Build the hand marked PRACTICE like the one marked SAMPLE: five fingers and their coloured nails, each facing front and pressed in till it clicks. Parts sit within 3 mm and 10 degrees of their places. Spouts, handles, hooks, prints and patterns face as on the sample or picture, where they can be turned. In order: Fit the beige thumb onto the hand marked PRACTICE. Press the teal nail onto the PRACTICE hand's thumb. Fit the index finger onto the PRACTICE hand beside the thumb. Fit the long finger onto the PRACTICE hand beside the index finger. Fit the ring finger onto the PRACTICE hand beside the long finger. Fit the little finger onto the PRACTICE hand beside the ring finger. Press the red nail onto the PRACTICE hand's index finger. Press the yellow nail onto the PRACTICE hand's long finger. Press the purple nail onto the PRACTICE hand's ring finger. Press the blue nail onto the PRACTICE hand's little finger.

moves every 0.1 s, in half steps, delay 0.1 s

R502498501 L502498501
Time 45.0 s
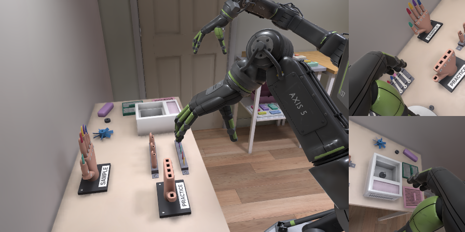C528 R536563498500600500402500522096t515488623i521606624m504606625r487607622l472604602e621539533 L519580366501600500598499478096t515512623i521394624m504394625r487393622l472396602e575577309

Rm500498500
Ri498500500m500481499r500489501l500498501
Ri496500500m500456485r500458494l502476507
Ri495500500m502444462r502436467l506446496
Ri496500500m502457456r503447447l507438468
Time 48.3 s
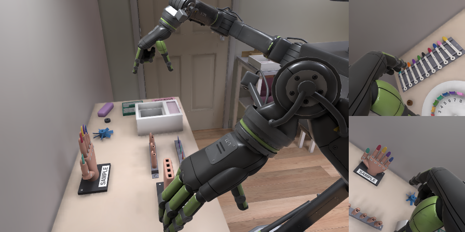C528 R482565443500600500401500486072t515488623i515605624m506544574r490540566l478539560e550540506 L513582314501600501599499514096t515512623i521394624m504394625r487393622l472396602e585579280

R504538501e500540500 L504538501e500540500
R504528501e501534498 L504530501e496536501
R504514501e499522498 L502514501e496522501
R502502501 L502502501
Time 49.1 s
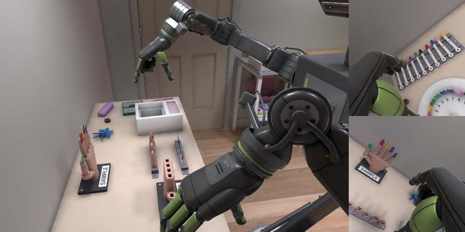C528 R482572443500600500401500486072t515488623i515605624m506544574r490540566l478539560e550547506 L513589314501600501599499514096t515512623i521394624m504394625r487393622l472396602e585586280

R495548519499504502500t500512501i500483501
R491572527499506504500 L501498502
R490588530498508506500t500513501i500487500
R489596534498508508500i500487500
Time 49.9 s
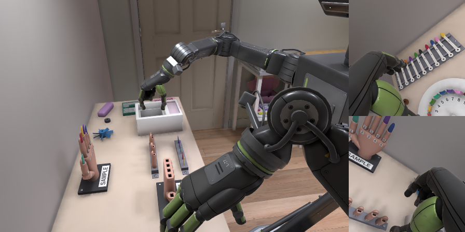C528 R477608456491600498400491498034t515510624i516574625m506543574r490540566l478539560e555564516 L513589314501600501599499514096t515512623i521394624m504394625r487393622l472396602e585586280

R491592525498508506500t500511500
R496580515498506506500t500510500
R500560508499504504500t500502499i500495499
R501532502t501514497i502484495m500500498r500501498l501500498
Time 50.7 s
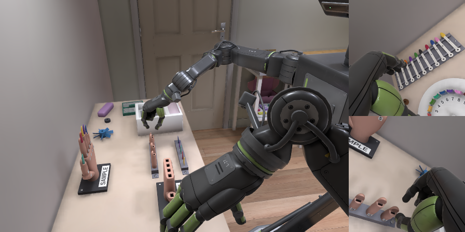C528 R475628459487599498401487503008t516529623i516561624m506543573r490540565l479539559e555571518 L513589314501600501599499514096t515512623i521394624m504394625r487393622l472396602e585586280

Rm500500502
R502496501
R502494501t500499500
hold
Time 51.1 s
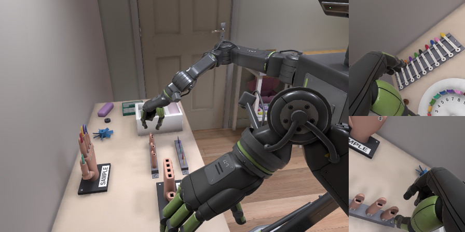C528 R475627459487599498401487503018t515524625i515570626m506543575r490540566l479539560e555571518 L513589314501600501599499514096t515512623i521394624m504394625r487393622l472396602e585586280

hold
hold
R500516500
R498534499
R498546499502502501500
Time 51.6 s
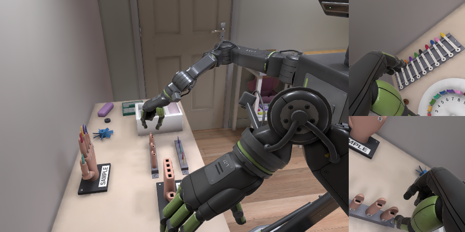C528 R475630459488599498401488503018t515524625i515570626m506543575r490540566l479539560e555573517 L513589314501600501599499514096t515512623i521394624m504394625r487393622l472396602e585586280

R500550500t500506500i500493500
R502542499
R504530501t500506500i500493500
R502514501t500505500i501493500
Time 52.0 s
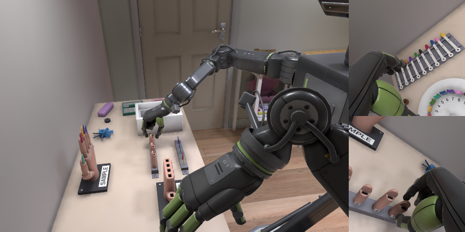C528 R474640459487599499401487504011t515528625i515564626m506543575r490540566l479539560e553576516 L513589314501600501599499514096t515512623i521394624m504394625r487393622l472396602e585586280

R502504501t500505500i501493500
Rt500505499i500498499
Ri500494498m500500499l500500499
Rt501508497i502490496m500500497r500500498l500500498
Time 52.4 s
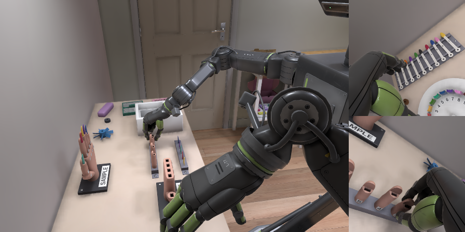C528 R474641459487599499401487504007t515531625i515562626m506543575r490540566l479539560e553577516 L513589314501600501599499514096t515512623i521394624m504394625r487393622l472396602e585586280

Rt501511496i502485495r500500497l501500497
Ri502487496m500500497
Rm500500497r500500497l501501497
R502494501t501512497m500500497r500500497
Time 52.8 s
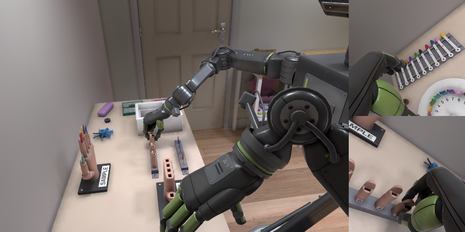C528 R474641459487599499401487504006t515531624i516560625m506544572r490540564l479539557e553577516 L513589314501600501599499514096t515512623i521394624m504394625r487393622l472396602e585586280

R502478501m500500497l500500498
R502456501m500500497r500500497l500500498
R502428499e505468505 Le500502500
R501406498m500500497r500501497l500501498e505460503
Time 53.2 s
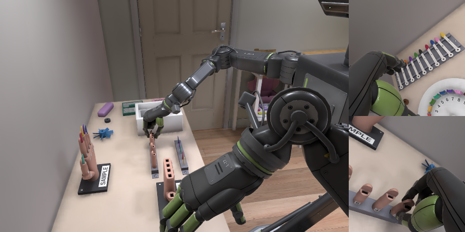C528 R474635459487599499401487504006t515531624i516560626m506544568r490540560l479540554e554573517 L513589314501600501599499514096t515512623i521394624m504394625r487393622l472396602e585586280

R502398494e505462503
R507404483m500500497r500501498l500501498e497468495
R513428452e480472480
R524460419e463476461
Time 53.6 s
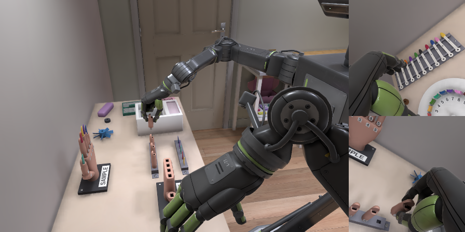C528 R475614456487599498401487504006t515531624i516560626m507544565r490541558l478541552e553566515 L513589314501600501599499514096t515512623i521394624m504394625r487393622l472396602e585586280

R526476401m500501498r500501499l500501499
R529484398
R529486400
R529486400r499501499
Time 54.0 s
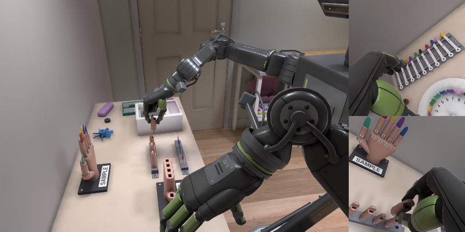C528 R481610435487599499401487504007t515531624i516560626m507545563r490542556l478542551e543562503 L513589314501600501599499514096t515512623i521394624m504394625r487393622l472396602e585586280

R529486400
R528486402
R528488402
R528488402
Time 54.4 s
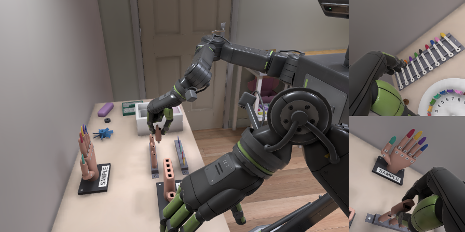C528 R487607413487599499401487504007t515531624i516560626m507545563r490542556l478542551e534559486 L513589314501600501599499514096t515512623i521394624m504394625r487393622l472396602e585586280

R530490402
R530492402
R528496402
R528502404
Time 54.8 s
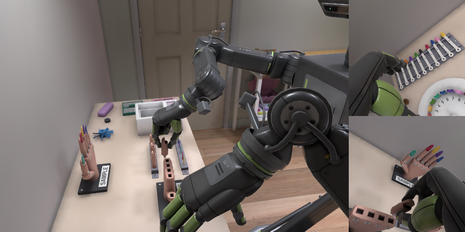C528 R493606391487599499401487504007t515531624i516560626m507545563r490542556l478542551e530557465 L513589313501600501599499514096t515512623i521394624m504394625r487393622l472396602e585586280

R526524420
R520546441
R510556472
R503552495
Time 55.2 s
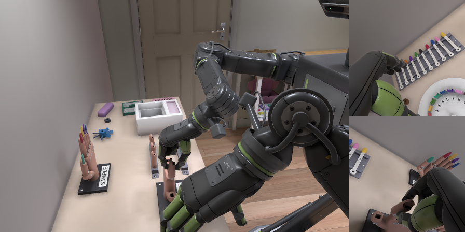C528 R497613374487599499401487504007t515531624i516560626m507545563r490542556l478542551e529562451 L513589313501600501599499514096t515512623i521394624m504394625r487393622l472396602e585586280

R501530502
R503508503
hold
hold
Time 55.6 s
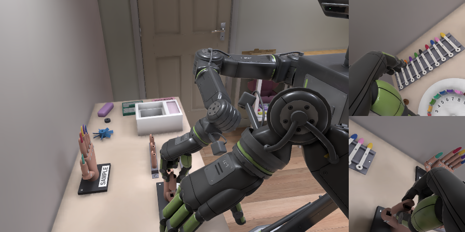C528 R498619374487599499401487504007t515531624i516560626m507545563r490542556l478542551e528564451 L513589314501600501599499514096t515512623i521394624m504394625r487393622l472396602e585586280

hold
hold
R501498504t502513496r500501500
R501498504
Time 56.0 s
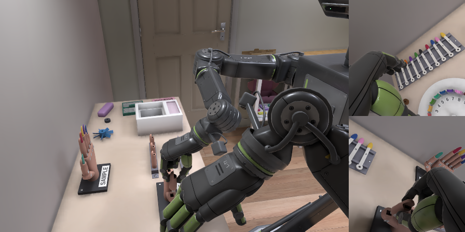C528 R497619374487599499401487504007t515531624i516560626m507545563r490543556l478542551e528564451 L513589313501600501599499514096t515512623i521394624m504394625r487393622l472396602e585586280

hold
hold
R499500502
R498502501499500498500
R496506499
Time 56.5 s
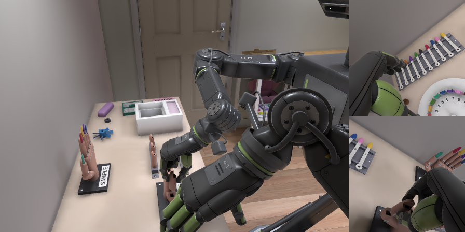C528 R497619374487599498401488504007t515531624i515560626m507545563r490543556l478542551e528564451 L513589314501600501599499514096t515512623i521394624m504394625r487393622l472396602e585586280

R498506501
R499508502
R501508502
R502508501
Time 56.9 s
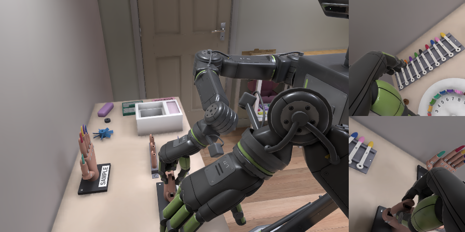C528 R496621374488599498401489504007t515531624i515560626m507545563r490543556l478542551e528565451 L513589314501600501599499514096t515512623i521394624m504394625r487393622l472396602e585586280

R502508501
R501508502500502500500
R503508503
R503508503
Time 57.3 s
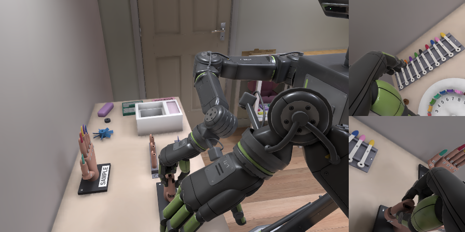C528 R496623374488599498401489504007t515531624i515560626m507545563r490543556l478542551e528567450 L513589314501600501599499514096t515512623i521394624m504394625r487393622l472396602e585586280

R501506502
R501506502
hold
hold
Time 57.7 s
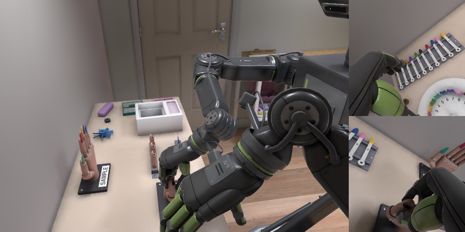C528 R496625374488599498401488505006t515531624i515560626m507545563r490543556l478542551e528567450 L513589314501600501599499514096t515512623i521394624m504394625r487393622l472396602e585586280

R501502502
R501506502
R503508503
R503510503
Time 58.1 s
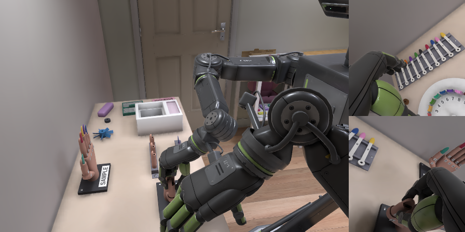C528 R496625374488599498401488505006t515532624i515560626m507545563r490543556l478542551e528568450 L513589314501600501599499514096t515512623i521394624m504394625r487393622l472396602e585586280

hold
Rt501511497
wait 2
R503512503t502516495i503482493m500500501
R503514503t502520493i504478491
R505516503
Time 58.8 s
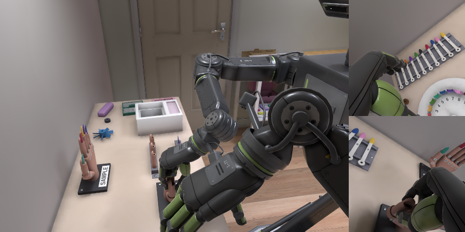C528 R496626374488599498401488505006t515532624i515561625m507545563r490543556l478542551e528568450 L513589314501600501599499514096t515512623i521394624m504394625r487393622l472396602e585586280

R505518503
R505520503m500500499
R505520503
hold
hold
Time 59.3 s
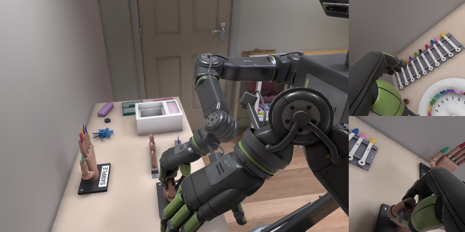C528 R497626374487599498401487505005t515533623i515561625m507545562r490543556l478542551e528568450 L513589314501600501599499514096t515512623i521394624m504394625r487393622l472396602e585586280

R505522503t503526490i506471487
R507526504t503528489i506469486
R507528504t503528488i506469485
R507528504
R509530505
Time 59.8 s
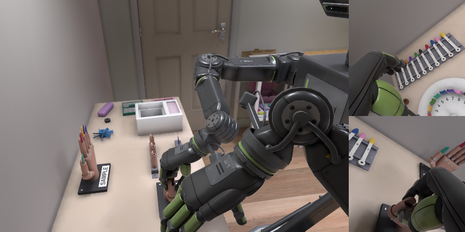C528 R497626374487599497401487505004t515534623i515562626m507545562r490543556l478542551e528568450 L513589314501600501599499514096t515512623i521394624m504394625r487393622l472396602e585586280

R507532504
hold
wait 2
R505524503
R505518503
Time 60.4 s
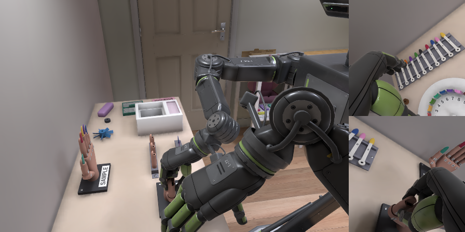C528 R497626374486599497401487505004t515535623i515563626m507545562r490543556l478542551e528568450 L513589314501600501599499514096t515512623i521394624m504394625r487393622l472396602e585586280

R505512503
R505506503
R505500503
R503494503
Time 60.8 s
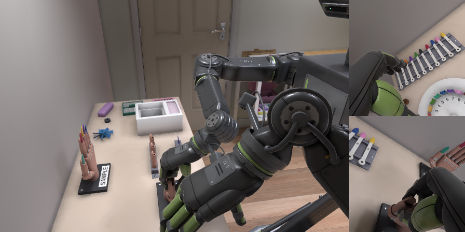C528 R497626374488599498401488505004t515535623i516562626m507545562r490543556l478542551e528568450 L513589313501600501599499514096t515512623i521394624m504394625r487393622l472396602e585586280

hold
hold
R503496503t502521492i504475490
R501498502t500507498i501491498
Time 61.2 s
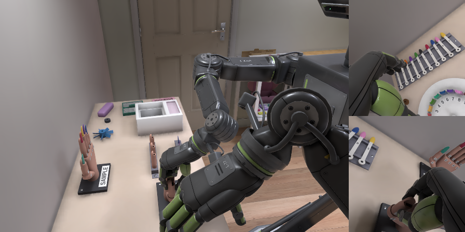C528 R497626374488599498401488505004t515534623i517562626m507545562r490543556l478542551e528567450 L513589313501600501599499514096t515512623i521394624m504394625r487393622l472396602e585586280

R499498502t500499500i499501500
R498496499t499499500
R498476501
R498452506
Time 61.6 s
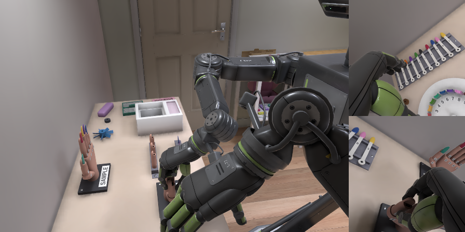C528 R496624374489599498401489504008t515531624i516564626m507545562r490543556l478542551e528567450 L513589313501600501599499514096t515512623i521394624m504394625r487393622l472396602e585586280

R503442528t500502499
R508454554t500501500m500500502r500499502l500499501
R510480579t500499500m500499505r500498503l501498503
R512506594i500499500m500497506r500498507l501498506
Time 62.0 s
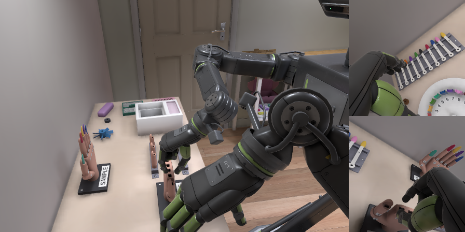C528 R497615384488599498401488504006t516533624i516563626m507545564r490542558l478541552e529561461 L513589313501600501599499514096t515512623i521394624m504394625r487393622l472396602e585586280

R513520599500498500500t500499501m500499507r500500505l501499503
R513522599m500500504r500499503l500500502
R513520599m500500503r500500502l500500502
R513520599m499500502r500500502
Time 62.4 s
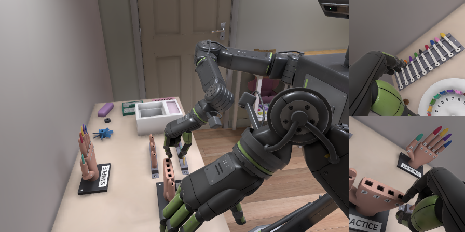C528 R500620406488599498401488504006t515532624i516563626m507543571r490541563l478540556e532563482 L513589314501600501599499514096t515512623i521394624m504394625r487393622l472396602e585586280

R513522599m499500502r500500502
R514520597m500500502r500500502l500500502
R511520598m500500502
R512524596m500501502r500499501
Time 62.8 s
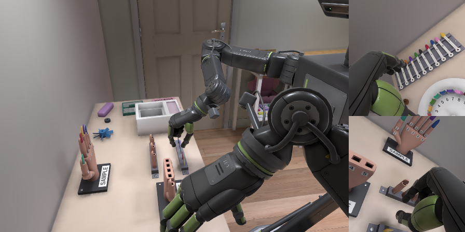C528 R502625427488599498401488504006t515532624i516563626m506543573r490541565l478540559e542566503 L513589314501600501599499514096t515512623i521394624m504394625r487393622l472396602e585586280

R513532592r500499501l501499501
R513538584499498502500
R509544560
R506546533
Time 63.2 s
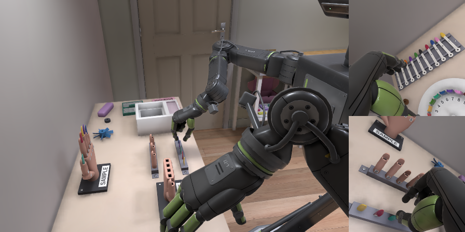C528 R504633445487599498401487503007t515532624i516563626m506544574r490540566l479539560e555572518 L513589314501600501599499514096t515512623i521394624m504394625r487393622l472396602e585586280

R501528511
R501508502
hold
hold
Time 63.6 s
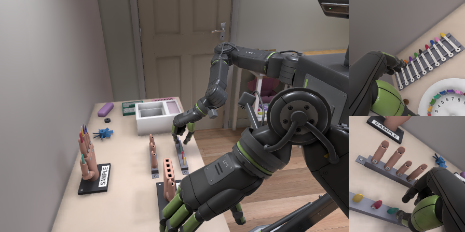C528 R504637446487599498401487503007t515532624i516563626m506544574r490540566l479539560e556573518 L513589314501600501599499514096t515512623i521394624m504394625r487393622l472396602e585586280

R502498501
hold
R501498498
hold
R501498498
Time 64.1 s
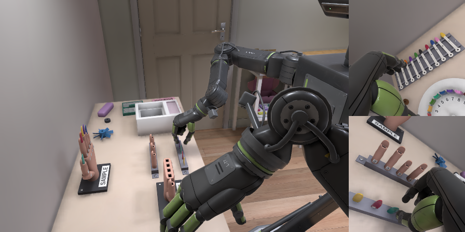C528 R504637446487599498401487503007t515532624i516563626m506544574r490540566l479539560e556573518 L513589314501600501599499514096t515512623i521394624m504394625r487393622l472396602e585586280

hold
hold
hold
R502512501
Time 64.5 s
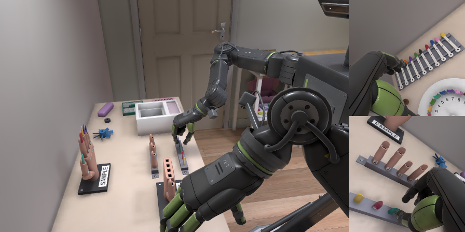C528 R504637446487599498401487503007t515532624i516563626m506544574r490540566l479539560e556573518 L513589314501600501599499514096t515512623i521394624m504394625r487393622l472396602e585586280

R501524498502502501500t499505500i500493500e487504488
R501524498
R500516500t500505500i501493500
R502510501t500505500i501492499
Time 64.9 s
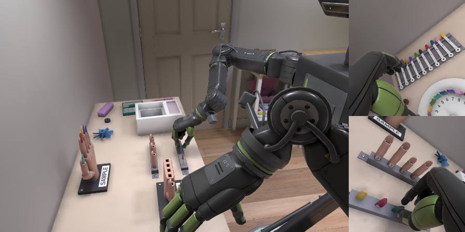C528 R504642446487599499401487504000t515536625i516556626m506544574r490540566l479539560e554575516 L513589314501600501599499514096t515512623i521394624m504394625r487393622l472396602e585586280

Rt500505500i501494499
Rt500505500
Rt501503499i501496499
Rt501507497i501491497m500500498r500501498l500500498
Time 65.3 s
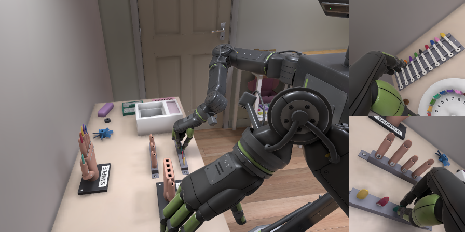C528 R504643445487599499401487504000t515539625i516554626m506544574r490540566l479539560e554575516 L513589314501600501599499514096t515512623i521394624m504394625r487393622l472396602e585586280

Rt501511495i502487495m500500497r500500497l501500497
Ri502487495m500500497
Rt501513496m500500497r500500497l501501497
R502494501m500500497r500500497
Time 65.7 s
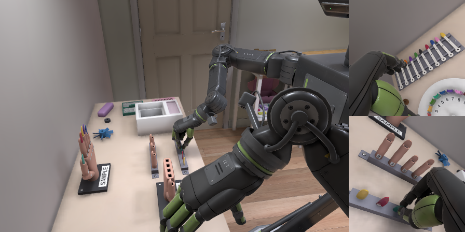C528 R504643445487599499401487504000t515539624i517552626m506544571r490540563l479539557e554575516 L513589314501600501599499514096t515512623i521394624m504394625r487393622l472396602e585586280

R502478501m500500497l500500498
R501456498t502512496m500500497r500500497l500500498
R491430487
R480414474m500500497r500501497l500501498
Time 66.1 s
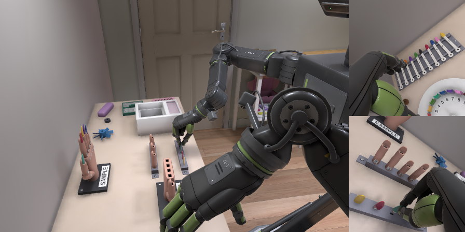C528 R503634444487599499401487504000t515539624i517552626m506544567r490540560l479540554e554571516 L513589314501600501599499514096t515512623i521394624m504394625r487393622l472396602e585586280

R470420451
R467432429m500500497r500501498l500501498
R477440415e442462424
R491444409m500501498r500501498e446460417
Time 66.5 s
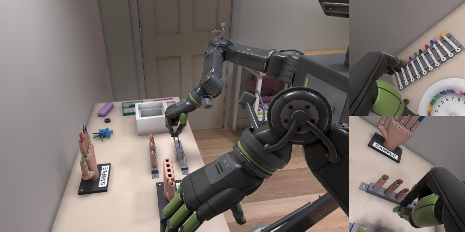C528 R497619430487599499401487504000t515539624i517552626m506544564r490541557l478541552e544563505 L513589314501600501599499514096t515512623i521394624m504394625r487393622l472396602e585586280

R500446407
R506450406
R509456403m500500499r499502499l500501499
R510464401
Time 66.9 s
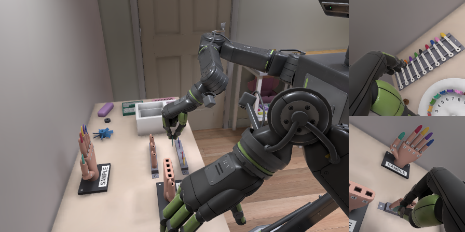C528 R497608409487599499401487504000t515539624i517552626m506545563r490542556l478541551e534556485 L513589314501600501599499514096t515512623i521394624m504394625r487393622l472396602e585586280

R508478399
R509490395
R511498395
R509502403
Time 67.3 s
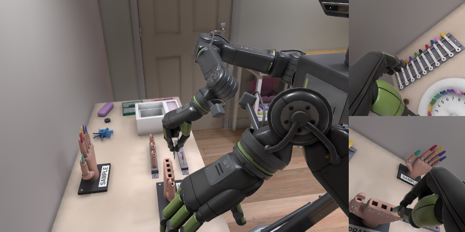C528 R499605385487599499401488504000t515539624i517552626m506545563r490543556l478542551e530554462 L513589313501600501599499514096t515512623i521394624m504394625r487393622l472396602e585586280

R500516430
R492528461
R491520485
hold
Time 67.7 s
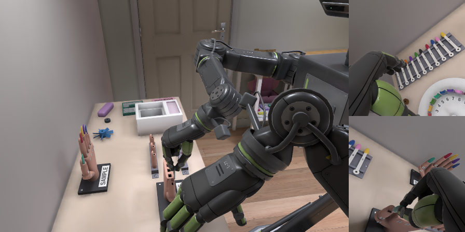C528 R498610374487599499401488504000t515539624i517552626m506545563r490543556l478542551e530556451 L513589313501600501599499514096t515512623i521394624m504394625r487393622l472396602e585586280

hold
hold
hold
hold
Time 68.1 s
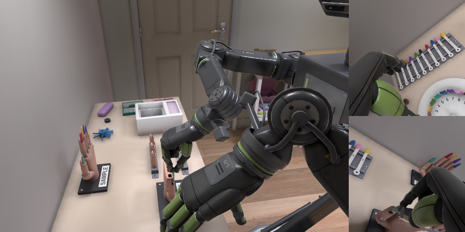C528 R498610374487599499401487504000t515539624i517552626m506545563r490543556l478542551e529557451 L513589314501600501599499514096t515512623i521394624m504394625r487393622l472396602e585586280

hold
R503498505
hold
hold
hold
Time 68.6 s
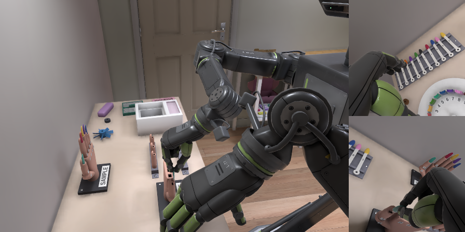C528 R498610375487599499401487504000t515539624i517552626m506545563r490543556l478542551e529557451 L513589314501600501599499514096t515512623i521394624m504394625r487393622l472396602e585586280

R499498502
R496502501
R494506500
R498506501
R499506502
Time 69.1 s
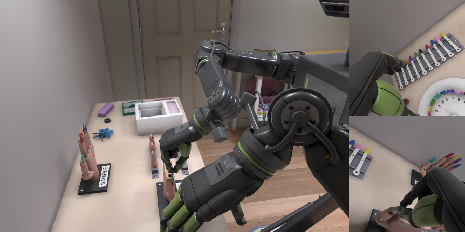C528 R497611374487599499401487503000t515539624i517552626m506545563r490543556l478542551e529558451 L513589314501600501599499514096t515512623i521394624m504394625r487393622l472396602e585586280

R501508502
R501508502
R504508501
R504508501
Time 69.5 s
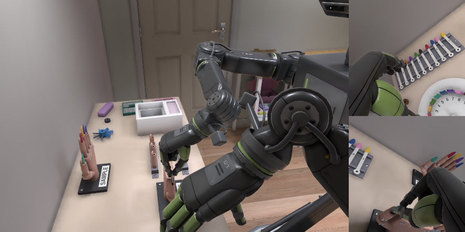C528 R497613374487599499401487504000t515539624i517552626m506545563r490543556l478542551e529559451 L513589314501600501599499514096t515512623i521394624m504394625r487393622l472396602e585586280

R503508503
R501508502
R501504502
R501500502
